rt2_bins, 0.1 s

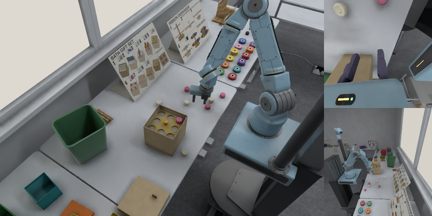R 372 42 143, 1 0 -100, -95 -32 -1, 45. Base. Camera 101 884 1093, 34 -55 -76, -85 -53 1

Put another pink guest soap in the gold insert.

0 124 112 118 128 128 114 96 128 128 128
